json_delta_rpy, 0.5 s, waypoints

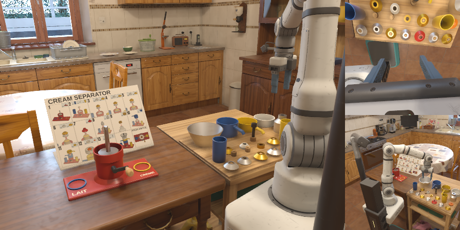R 331 -299 304, 0 0 -100, 2 -100 0, 72. Base. Camera -256 676 582, 75 -57 -33, -61 -79 -3

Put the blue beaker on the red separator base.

{"arm": {"position": {"x": 95.3, "y": 151.9, "z": -106.5}, "rotation": {"roll": 0.5, "pitch": -0.1, "yaw": 2.0}}, "base": {"forward": -0.2, "left": 0.0, "turn_left": 0.0}}
